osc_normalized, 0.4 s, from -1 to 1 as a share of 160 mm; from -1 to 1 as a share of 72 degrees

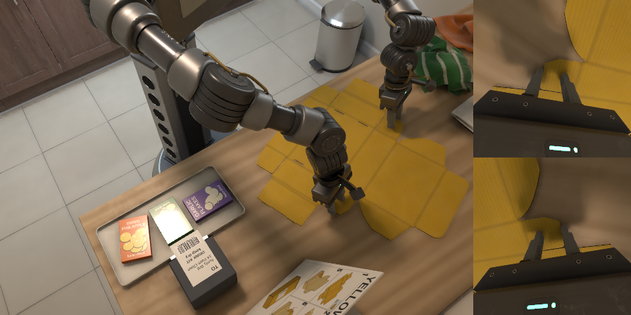R 672 -170 876, 26 7 -96, 0 -100 -7, 36. L 669 176 876, 26 -7 -96, 1 -100 7, 36. Base. Camera 789 -678 1825, -37 41 -83, 79 61 -5

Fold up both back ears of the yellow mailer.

[-0.003, 0.004, 0.047, 0.004, -0.002, 0.003, 0.35, 0.002, -0.003, 0.046, -0.004, 0.000, 0.001, 0.35, 0.000, 0.000, 0.000]
